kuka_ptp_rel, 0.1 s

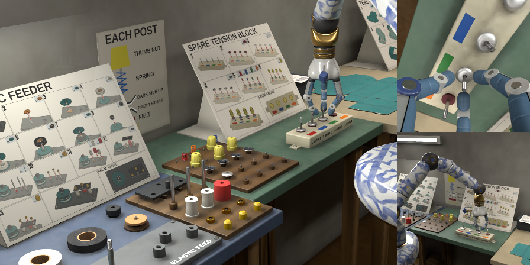R joints 27 46 -28 89 25 52 -49, 420 -373 66, -1 0 -100, 97 -26 -1, 28, tips 0 -22 147, 20 11 147, -18 10 147. Torso joints 520. Base. Camera -34 1266 582, 44 -84 -32, -89 -45 -4

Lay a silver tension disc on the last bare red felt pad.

PTP_REL {A1 -0.73, A2 -1.00, A3 -0.70, A4 0.07, A5 -0.24, A6 1.03, A7 0.33}
GRIP(36.3)
SET_torso({t1 1.1})
